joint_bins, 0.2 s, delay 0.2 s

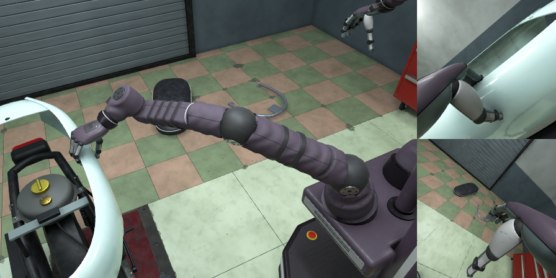R joints -33 -12 -17 104 146 -58 -161, 470 -177 1046, 0 0 -100, 100 0 0, 114, tips 15 -24 137, 21 109 141, 4 109 141, -13 110 136, -28 111 118. L joints 57 38 27 64 -96 58 94, 511 867 874, 0 33 -94, 6 -94 -33, 28, tips 21 -1 141, 21 -49 141, 4 -38 136, -12 -40 135, -28 -57 121. Torso joints 331. Camera -346 783 1610, 69 -28 -67, -42 -91 -4

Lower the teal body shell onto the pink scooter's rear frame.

127 128 127 128 128 128 128 255 128 128 128 128 128 128 128 128 128 128 128 128 128 128 128 128 131 126 130 124 127 134 28 128 128 128 128 128 128 128 128 128 128 128 128 128 128 128 128
